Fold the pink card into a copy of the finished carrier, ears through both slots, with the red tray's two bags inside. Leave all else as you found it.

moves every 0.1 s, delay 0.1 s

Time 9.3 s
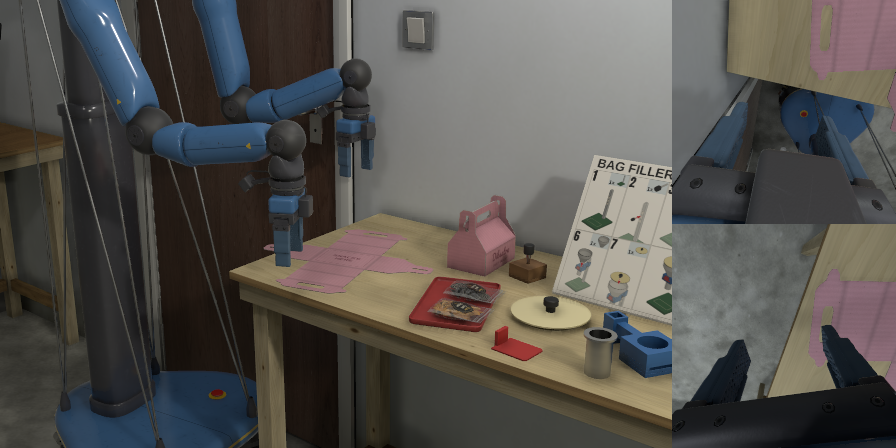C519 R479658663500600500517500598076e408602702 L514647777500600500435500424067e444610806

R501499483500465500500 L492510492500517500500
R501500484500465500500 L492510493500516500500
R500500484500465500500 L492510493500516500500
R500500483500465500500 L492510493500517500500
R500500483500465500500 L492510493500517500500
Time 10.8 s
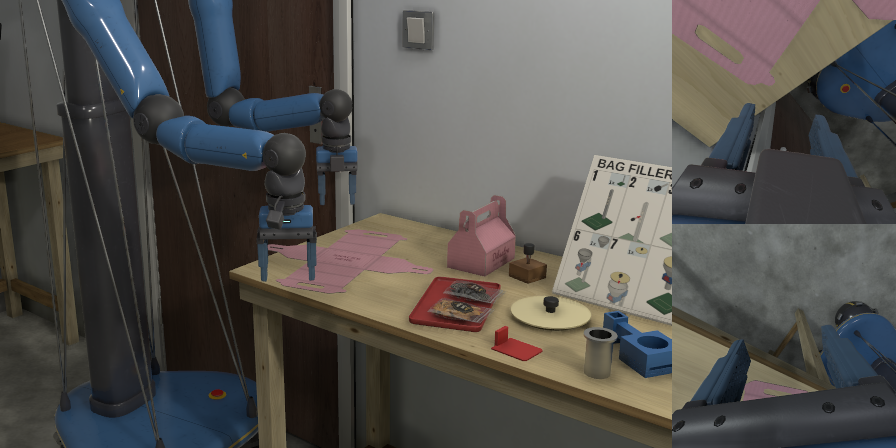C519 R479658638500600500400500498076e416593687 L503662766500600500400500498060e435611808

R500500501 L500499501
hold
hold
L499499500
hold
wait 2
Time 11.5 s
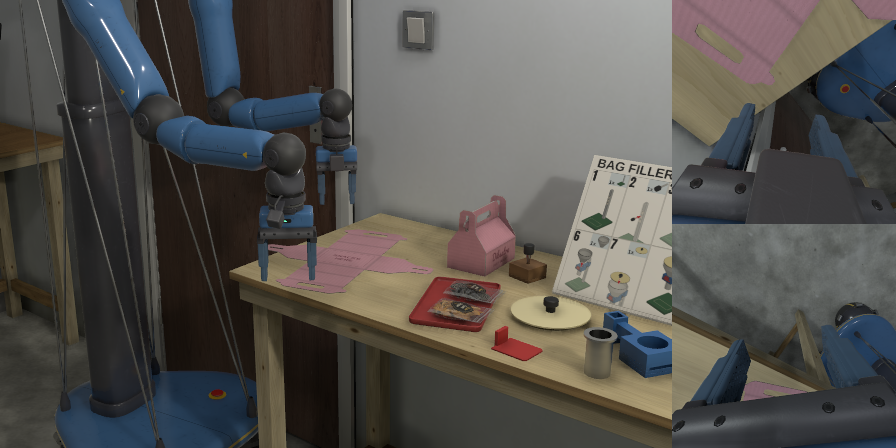C519 R479658639500600500400500498076e416593687 L503662767500600500400500498060e435611808

B500498502
B501493507
B502487514
B503480521
B503474527
B504467534
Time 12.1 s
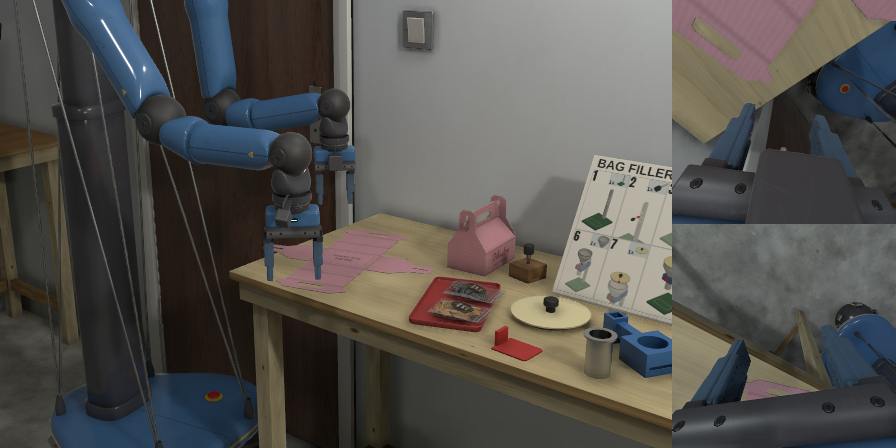C519 R483658638500600500400500494076e417593684 L501662767500600500400500494060e432611806

B506462540
B507457546
B508452550
B509448555
B510444560
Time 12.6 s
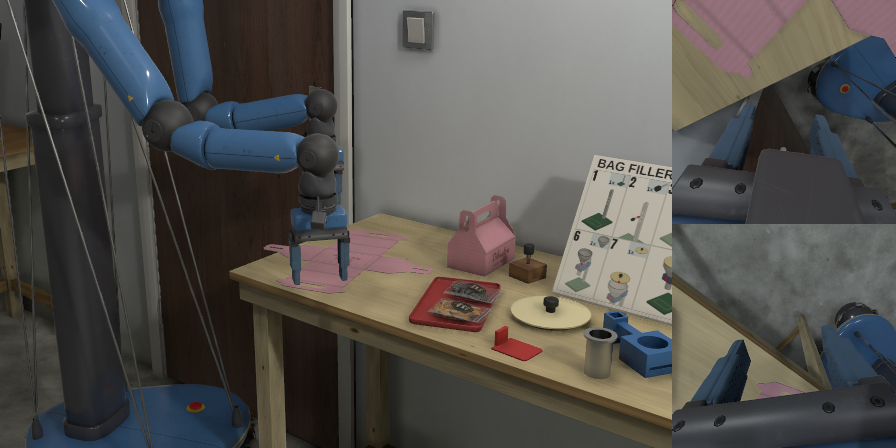C519 R496658635500600500402500479076e424593670 L493662765500600500402500478060e419611792

B510441563
B510438566
B511436568
B512434569
B512433571
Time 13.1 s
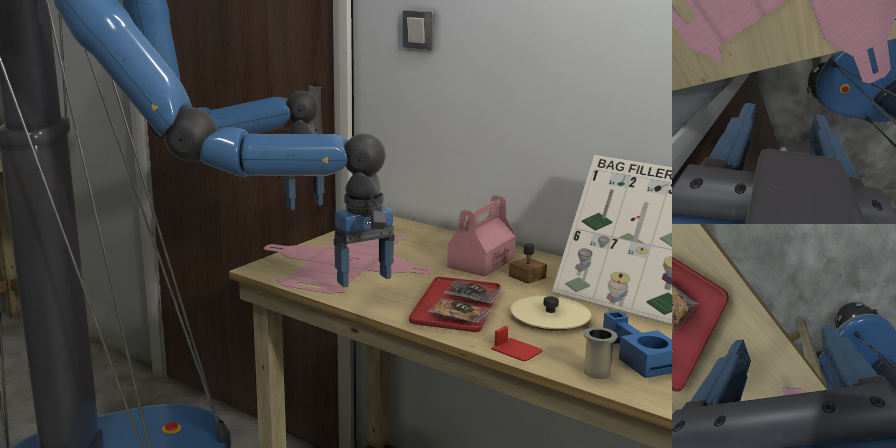C519 R516658634500600500410500456076e439593651 L483661760500600500411500455060e404611769

L501500500 B512433571
B512434570
B512435569
B511437567
B511440565
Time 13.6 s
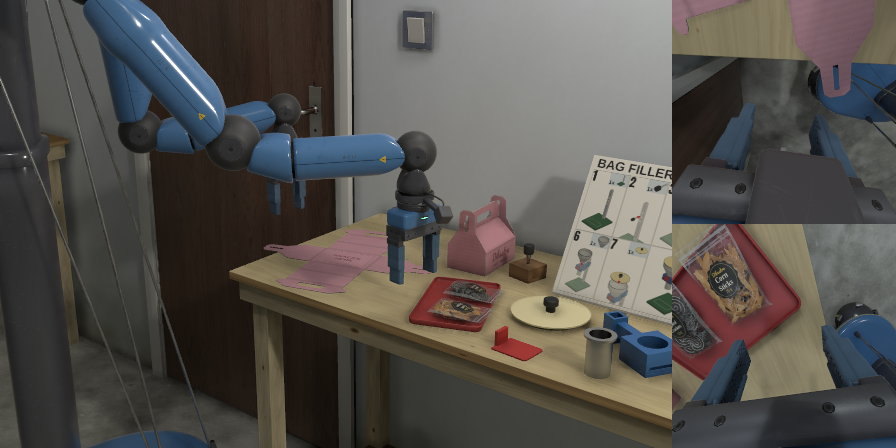C519 R539658639500600500425500433076e459593635 L473661751500600500426500433060e395611739

B510443561
B509446557
B508450553
B507454549
B506459543
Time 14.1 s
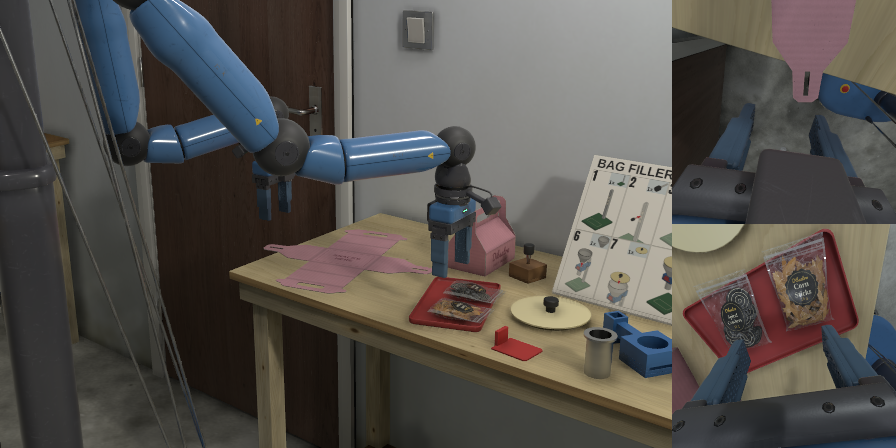C519 R557658648500600500443500418076e480593626 L467661742500600500443500418060e393611712

B505465537
B504471531
B503477525
B502483518
B502489511
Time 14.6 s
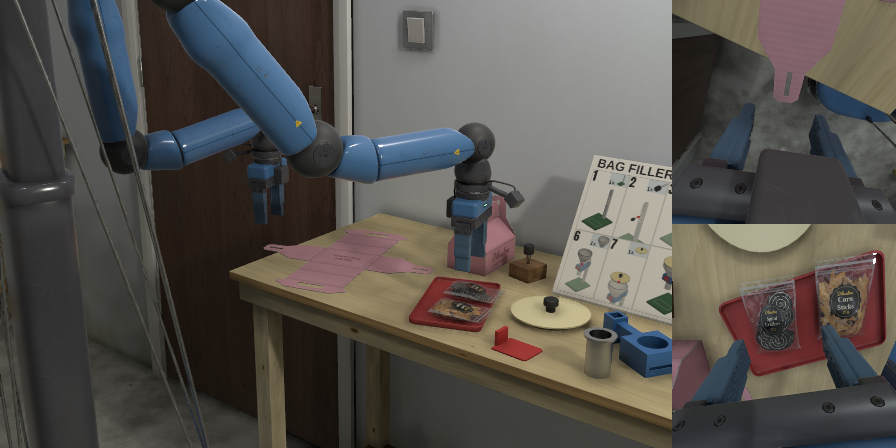C519 R566658655500600500454500411076e493593623 L464661737500600500455500411060e395611697

hold
hold
hold
hold
hold
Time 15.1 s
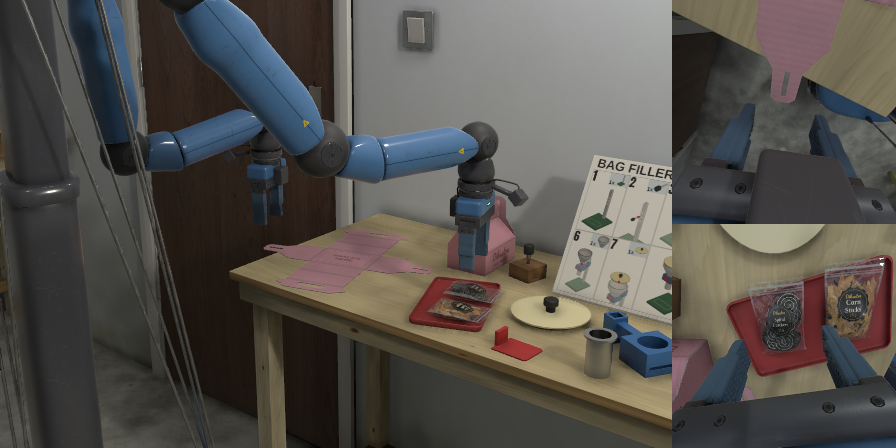C519 R567658657500600500456500410076e495593623 L464662736500600500456500410060e396611695

hold
R503514499500501500500 L501515500
R505526500500502500500 L501531500
R504527500500502500500 L500534501
R503522500 L500528501
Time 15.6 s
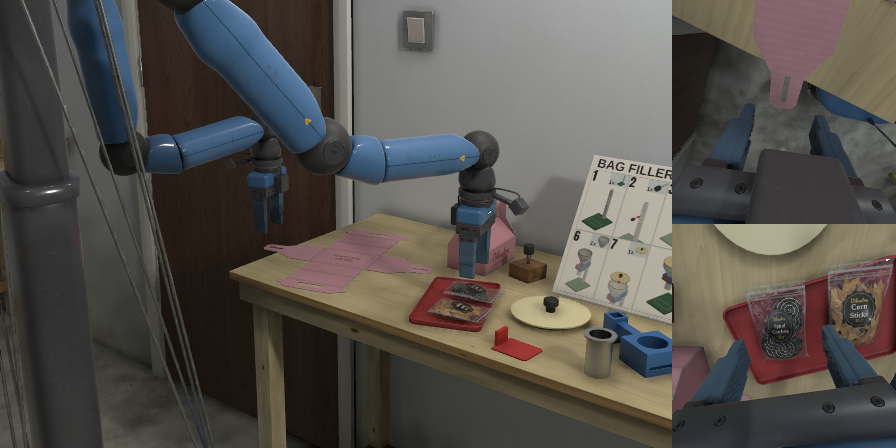C519 R568664656500600500455500411076e497592623 L464668736500600500456500410060e396611695

R502520500 L500522500
R501517500 L500517499
R499510499 L500510500
hold
R500500500
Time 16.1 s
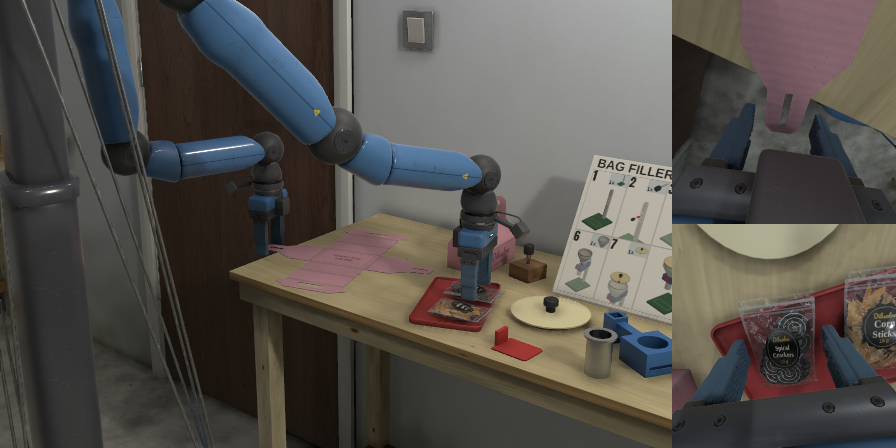C519 R569674657500600500454500411076e501588625 L464680736500600500456500410060e396611695

R500499500500501500464 L499499500500499500472
R500499500
L500500500500500500500
hold
hold
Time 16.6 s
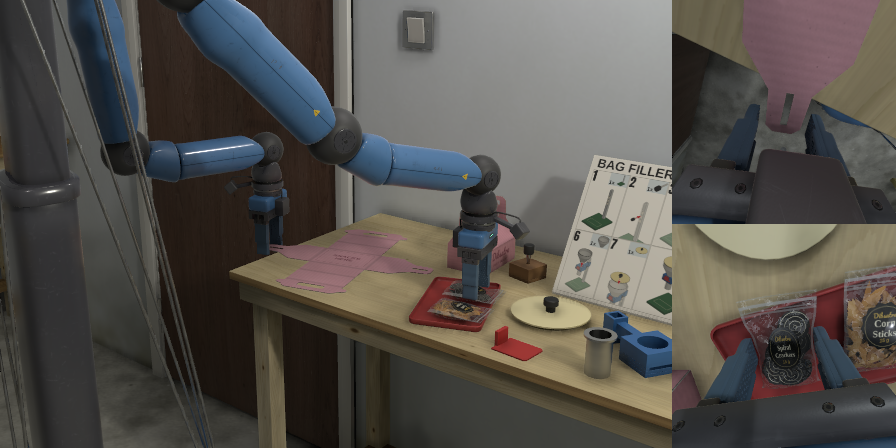C519 R569674657500600500453500412052e501588625 L464680736500600500457500410044e396611695

hold
hold
hold
R499481501 L491499488
R496464503 L482499477
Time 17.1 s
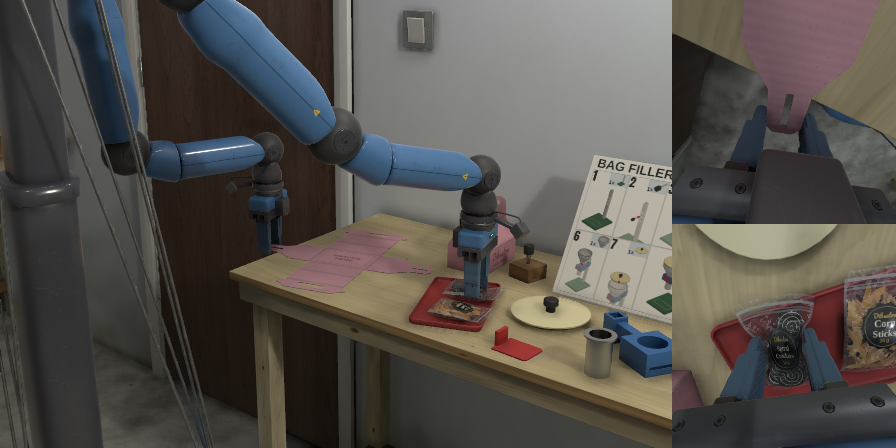C519 R569674657500600500453500412040e501588625 L464680736500600500457500410037e396611695

R482465511501499500500 L478499473
R467476519 L480499476
R458488526 L487500485
R455496530
R454501531499499501500
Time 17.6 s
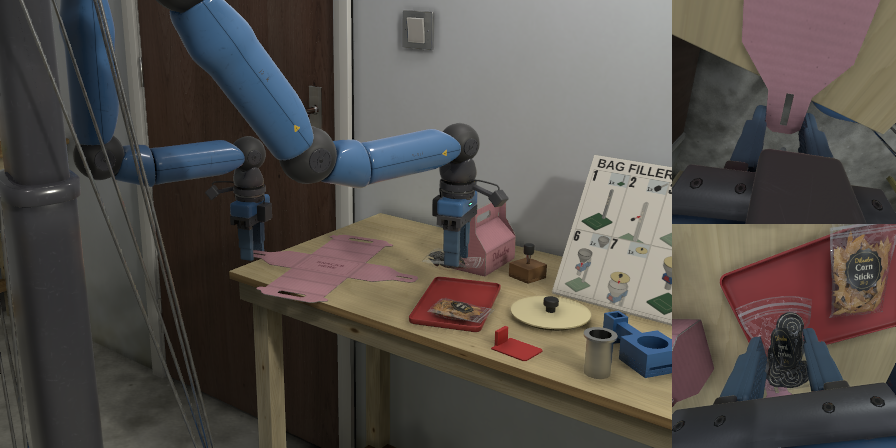C519 R557660664501600501454501411040e488597624 L455679725500600500457500410037e384611688

R454501530
R454500529
R453500529501499500500
R453500529
R454499529 L500499500
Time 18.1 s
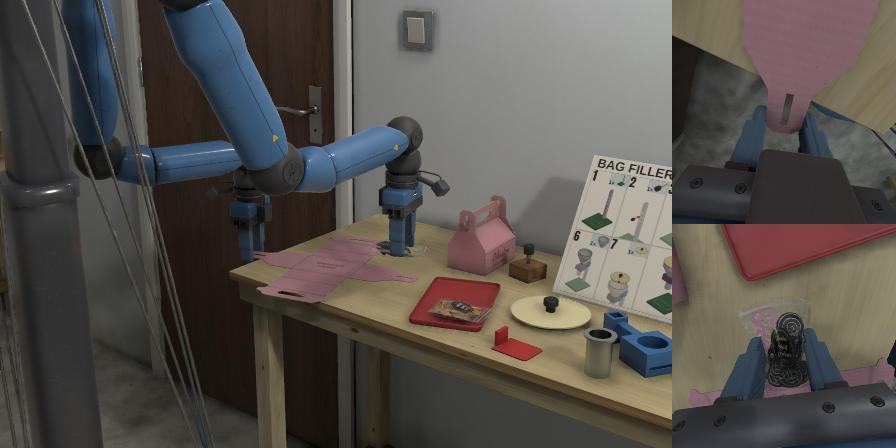C519 R532660681500600500455500411040e474603626 L455680725500600500457500410037e385611688

R455499530500499501500
R455501529
R455504529
R457508527
R468520520
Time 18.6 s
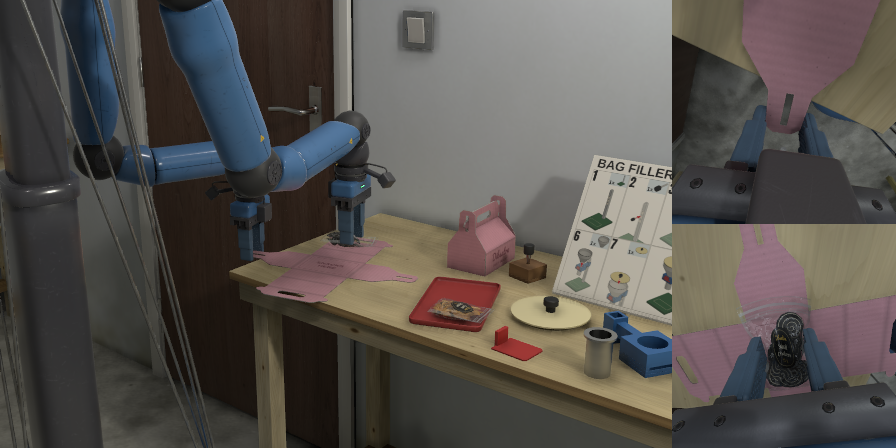C519 R507661698500600500456500410040e465604630 L455679725500600500457500410037e385611688

R480532513
R490531506
R497522502
R500511501
R500503500
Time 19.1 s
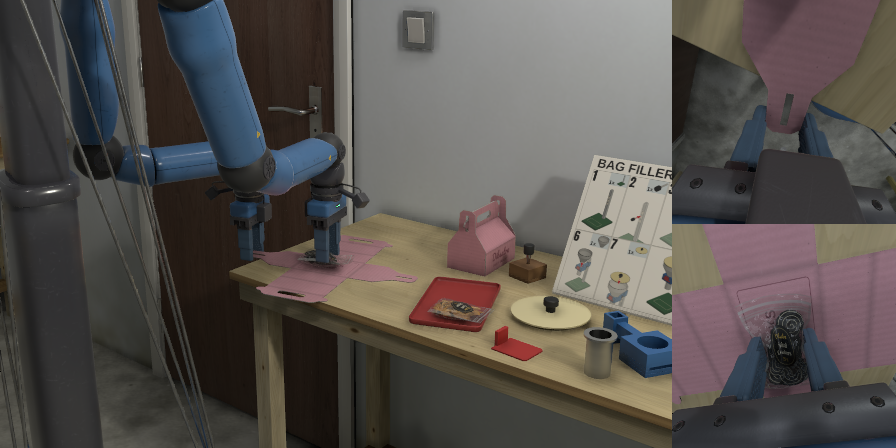C519 R497674705500600500456500410040e463603634 L455679725500600500457500410037e385611688

hold
hold
R500500500
R500500500500499500536 L500500500500500500523
hold
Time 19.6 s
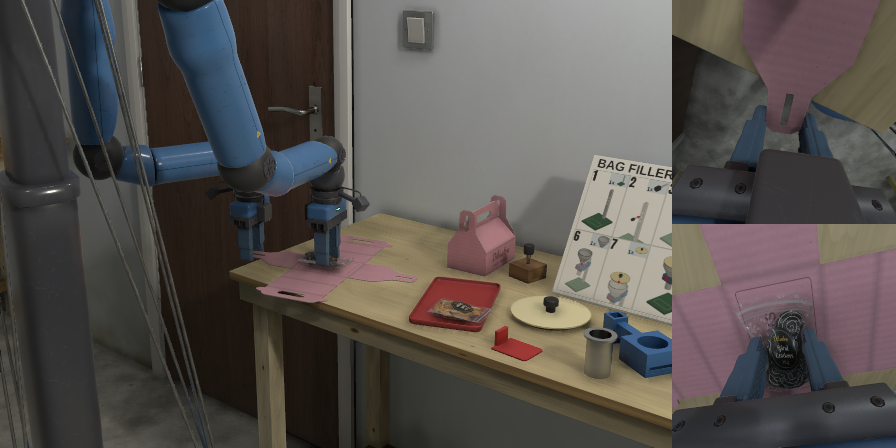C519 R497675705500600500456500410040e463603634 L455679725500600500457500410037e385611688

R500500500
hold
hold
hold
R500498500 L500498500500500500534
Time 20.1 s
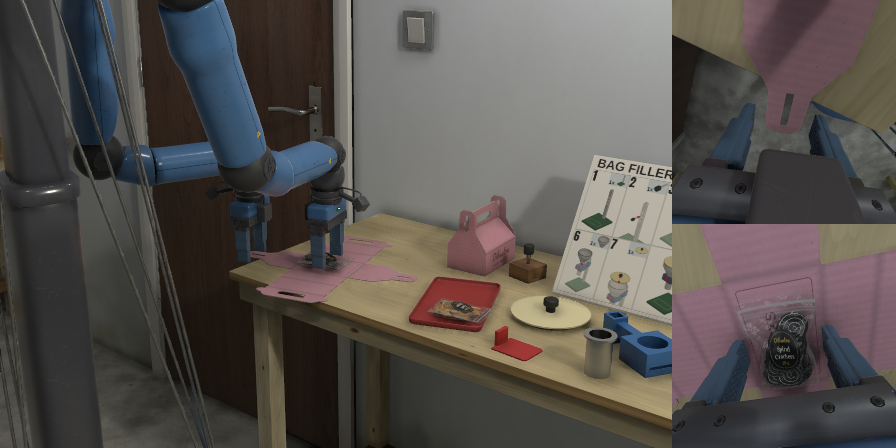C519 R497675705500600500457500410076e463603634 L455679725500600500457500410060e385611688

R501485499 L501483499
R504471497500501500500 L504467499
R513469488 L511459502
R522475476500502500500 L519459508
R529486468 L531472516
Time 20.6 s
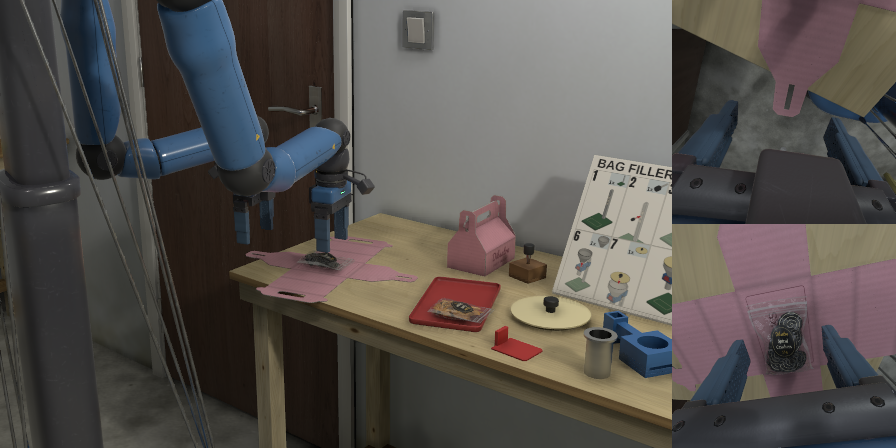C519 R501664701500600501456501410076e463604631 L458665726500600500457500410094e386611689

R532495465499502500500 L540489524
R534499464499502500500 L544498529
R534499464500502500500 L545499530
R533499464500502500500 L545499529
R532498464499502499500 L543499528
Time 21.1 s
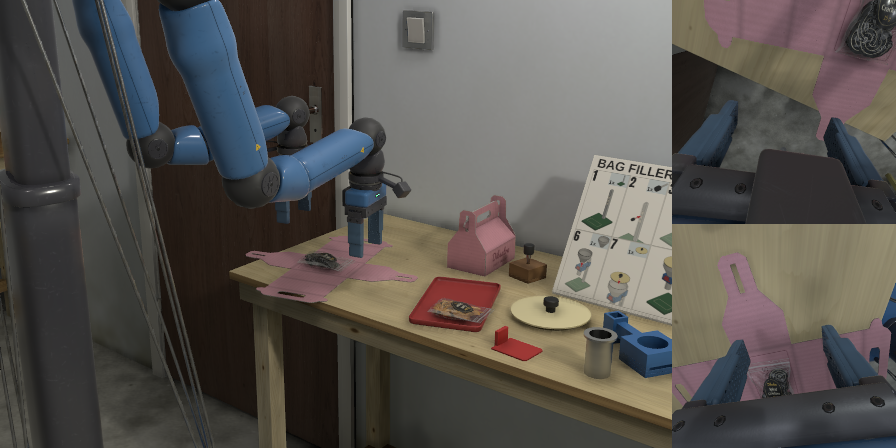C519 R518661681499600501452500412076e465606622 L481660739499600500457500410094e408609701

R533498463499502499500 L540499526
R533498463500502500500 L536499523
R533498464500503500500 L522499514
R533498464 L507500505
R532498463499502500500 L500500500
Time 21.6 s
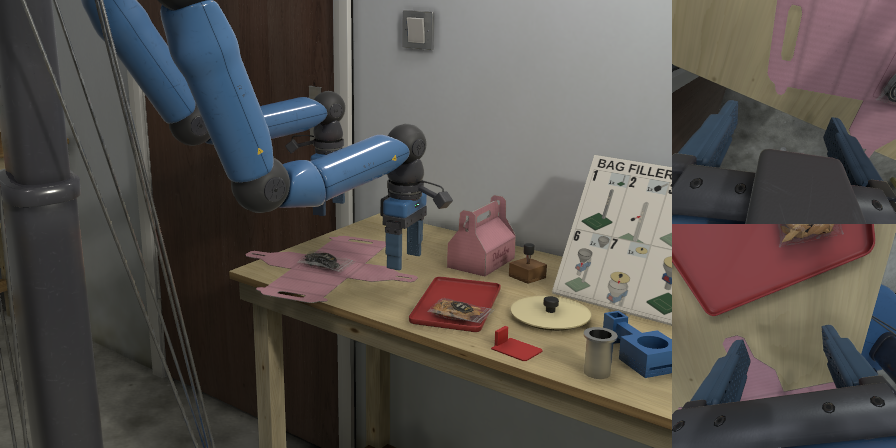C519 R536660661500600501449500414076e470606616 L498660750499600500457499410094e428600712

R532497464500502500500
R533497464500502499500
R533499464499502499500
R531499467499502500500
R526498472500502500500
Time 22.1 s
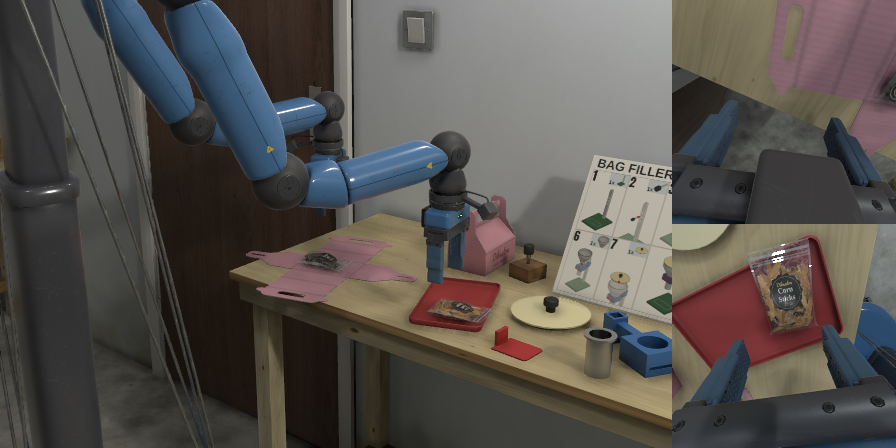C519 R554659641500600500445500416076e478604612 L498660750500600500457500410094e428600712

R516498483
R505499494
hold
hold
hold
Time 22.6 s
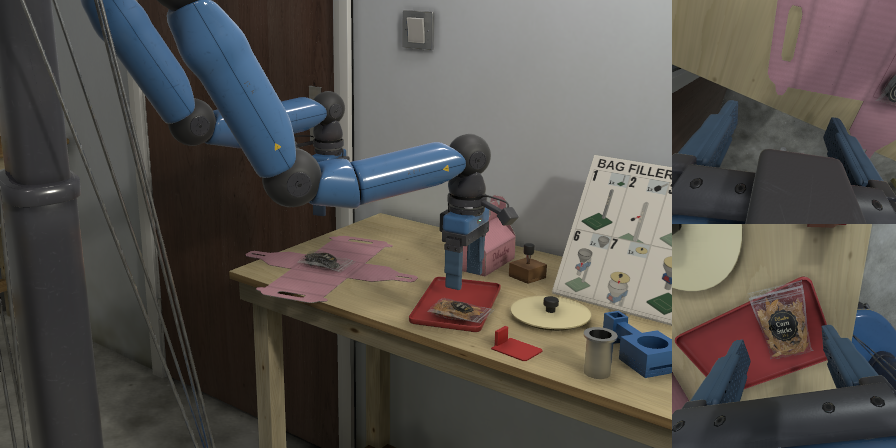C519 R560659635500600501444500417076e483602611 L498660750500600500457500410094e428600712

hold
L500500500
L500500500
hold
L500500500
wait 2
R500513500
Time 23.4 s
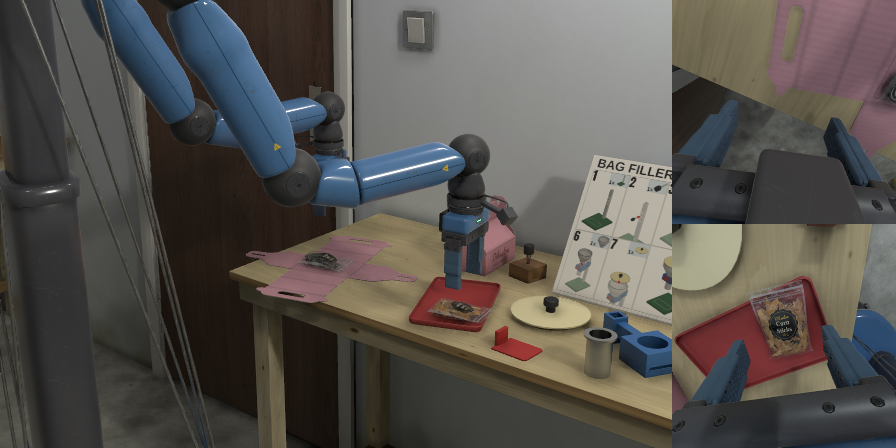C519 R560659635500600500444500417076e483603611 L498660750500600500457500410094e428600712

R500525499
R499526499
R500521499
R500519500
R500517500
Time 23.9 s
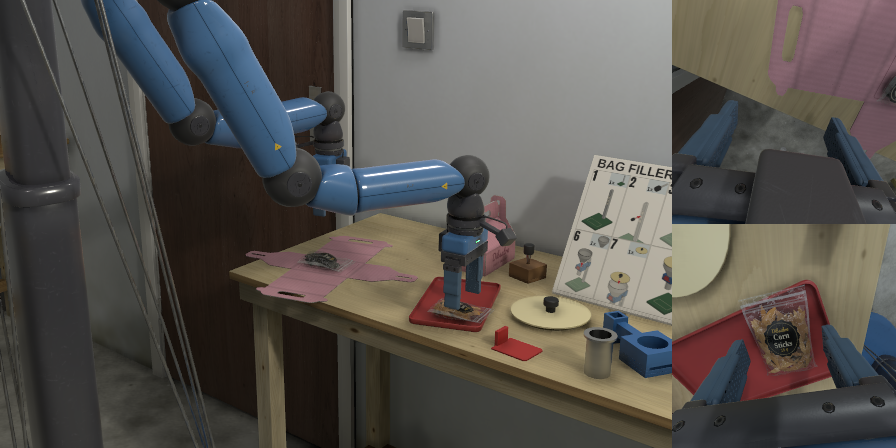C519 R559670634500600500444500417076e484602611 L498660750500600500457500410094e428600712

R499510500
hold
hold
R500499500500500500464
hold
hold
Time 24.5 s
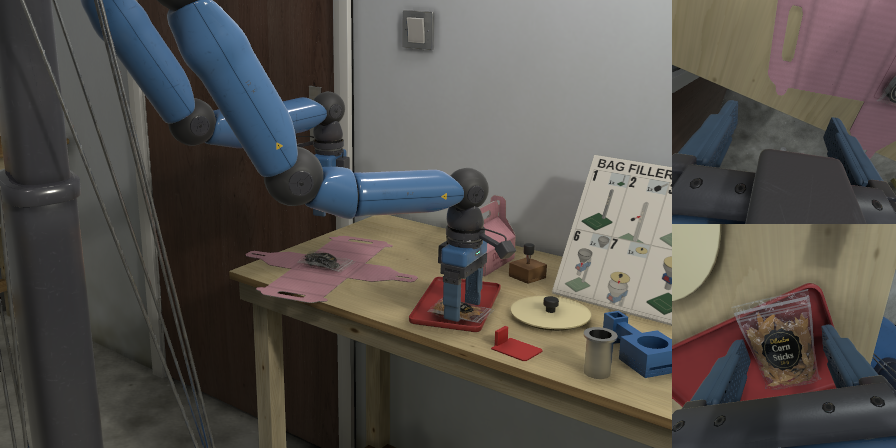C519 R559674634500600500444500417076e484602611 L498660750500600500457500410094e428600712

hold
hold
hold
hold
R500500500500500500497
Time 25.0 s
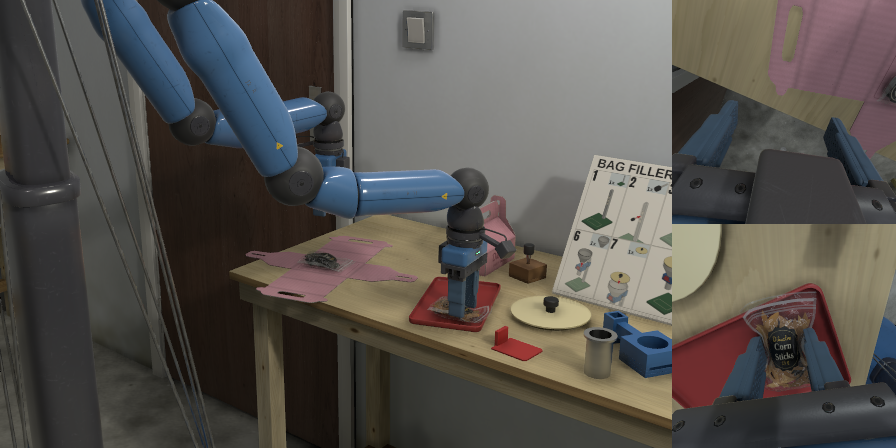C519 R559674634500600500444500417041e484602611 L498660750500600500457500410094e428600712

hold
hold
hold
hold
R499483500
R497468503
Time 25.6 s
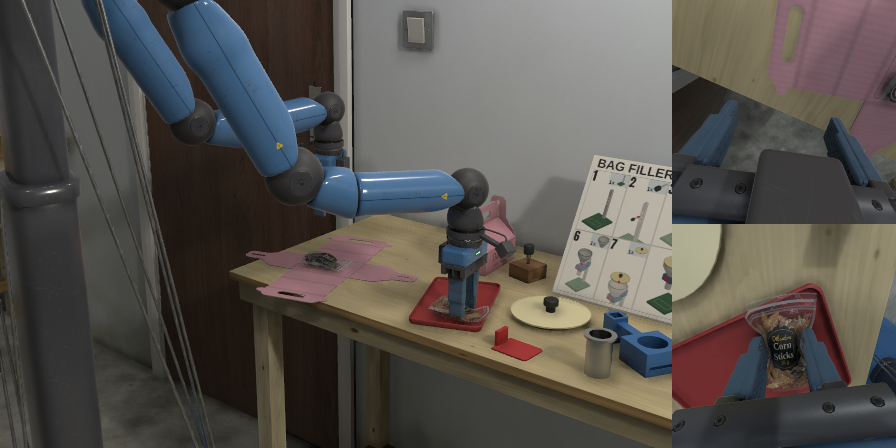C519 R559674634500600500444500417038e484602611 L498660750500600500457500410094e428600712

R486470515500499500503
R475481527500498500500
R468490534500498500500
R466497536500498500500
R466500536500498500500
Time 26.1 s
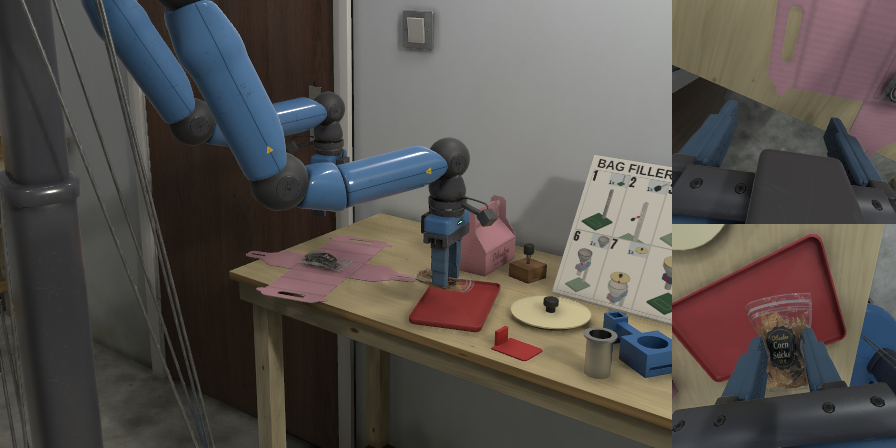C519 R550662645500600500446500416041e477605613 L498660750500600500457500410094e428600712

R466499537500498501497
R466499537500498501500
R467499537500498500496
R466500536501497500509
R466500536
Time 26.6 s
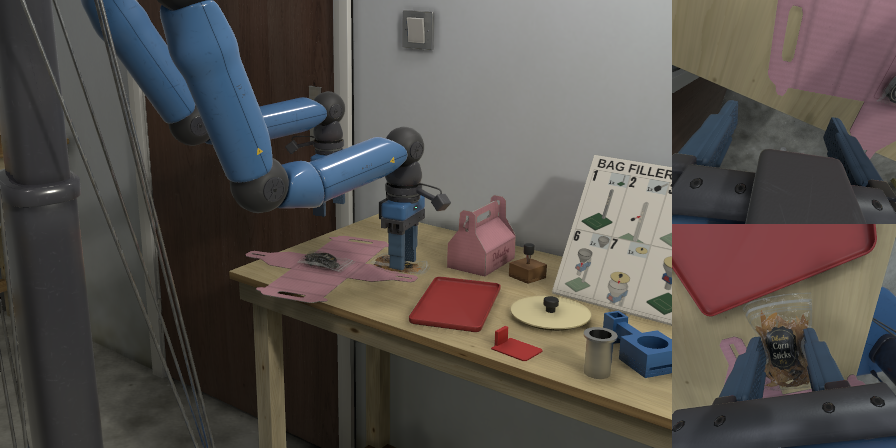C519 R532662665500600500449500414041e469607617 L498660750500600500457500410094e428600712

R466499536500498501500
R467499537500497501500
R467499537
R466499537501498500500
R466499537501498500500
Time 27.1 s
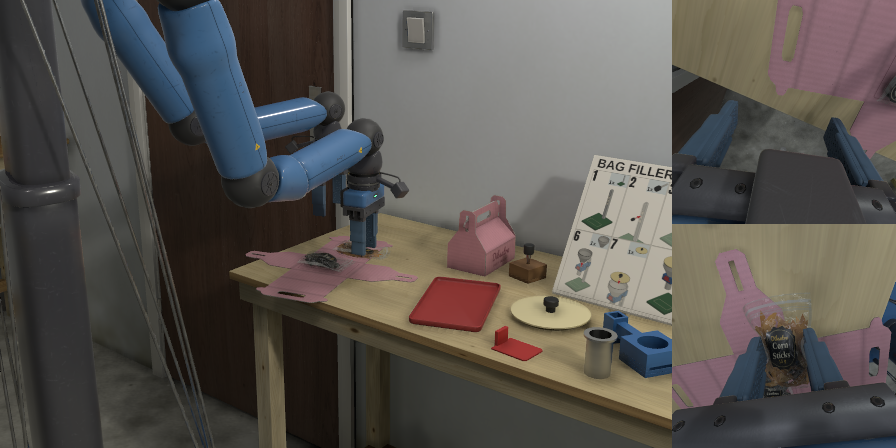C519 R514662686500600500453500412040e465606623 L498660750500600500457500410094e428600712

R467501535500498500500
R472508530500498500500
R479515524
R488518513
R496517504
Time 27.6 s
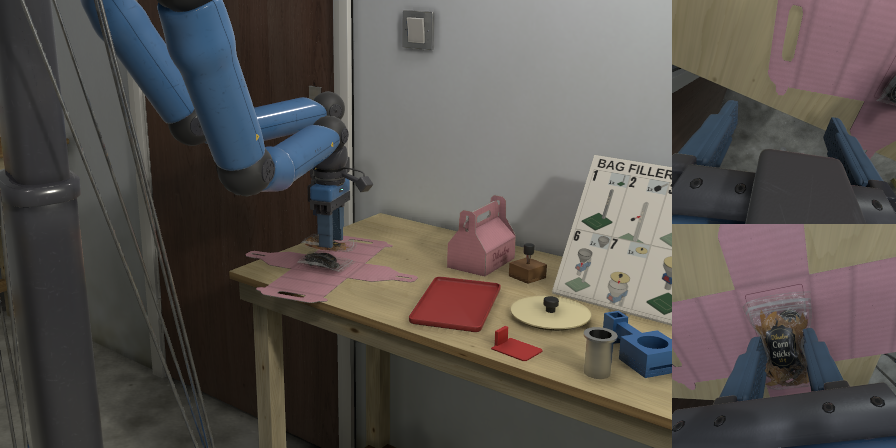C519 R498665704501600500456500410040e463603632 L498660750500600500457500410094e428600712

R499511500
R500503500
hold
hold
R500500500500500500536
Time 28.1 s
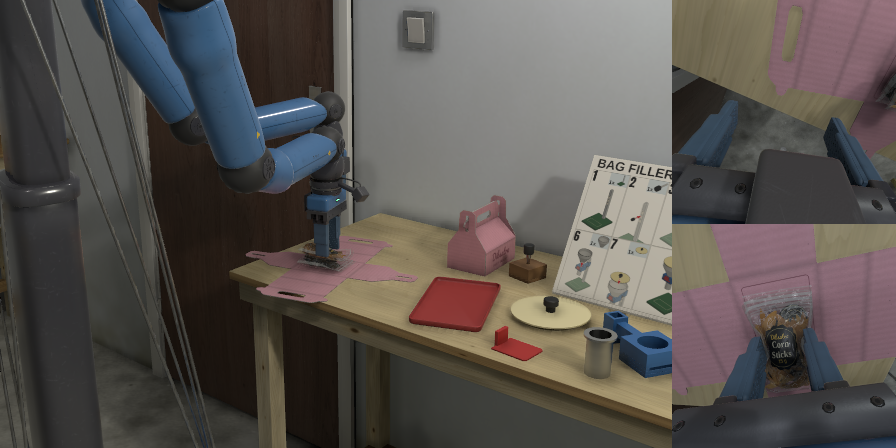C519 R497670705500600500456500410040e463603633 L498660750500600500457500410094e428600712

hold
hold
hold
hold
hold
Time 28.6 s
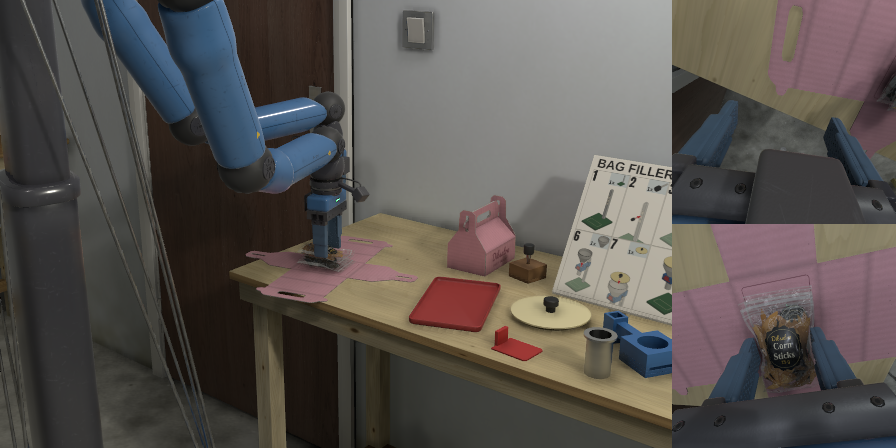C519 R497670705500600500456500410061e463603633 L498660750500600500457500410094e428600712

hold
hold
R500497500 L501500500
R500484498 L505502496
R500470495 L510505491499500500500
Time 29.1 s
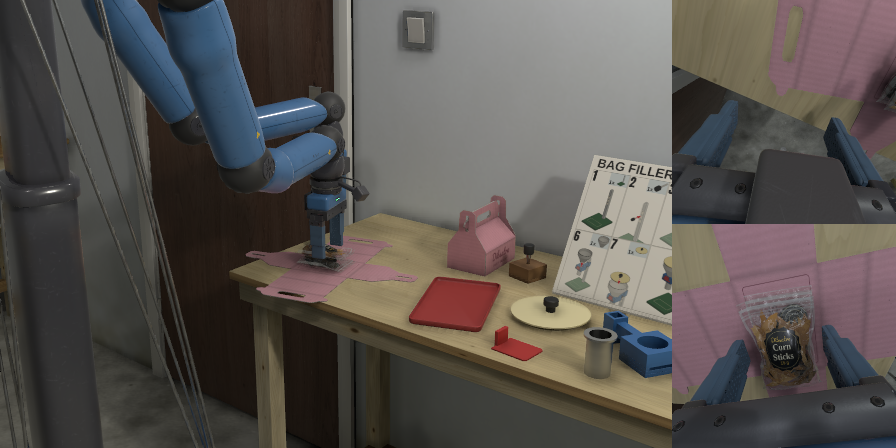C519 R497669705500600500456500410076e463603633 L499660750500600500457500410094e428600712

R496472481502500499500 L513508487
R490482464504500498518 L516510485498500501500
R486492454506500498500 L517512485
R486499451506500498500 L516514486499500500500
R486502450506500497500 L511517490499500500500
